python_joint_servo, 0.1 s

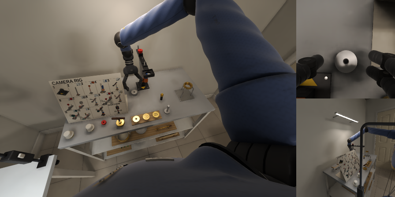R joints 109 12 -127 88 -66 43 71, 721 -29 81, -42 -1 -91, -1 100 -1, 77, tips 0 -50 177, 15 49 178, -15 49 178. Torso joints 631. Base. Camera 131 -20 660, 61 -13 -78, -22 -98 0
arm.servo_j([1.902, 0.210, -2.220, 1.539, -1.158, 0.750, 1.232])
arm.gripper.move(0.077)
arm.move_thumb(0.000, -0.050, 0.177)
arm.move_index(0.015, 0.049, 0.178)
arm.move_middle(-0.015, 0.049, 0.178)
torso.move(0.631)
base.move(0.000, 0.000, 0.000)

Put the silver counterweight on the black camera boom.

arm.servo_j([1.879, 0.208, -2.223, 1.532, -1.149, 0.732, 1.233])
arm.gripper.move(0.067)
arm.move_thumb(0.000, -0.046, 0.177)
arm.move_index(0.015, 0.045, 0.178)
arm.move_middle(-0.015, 0.045, 0.178)
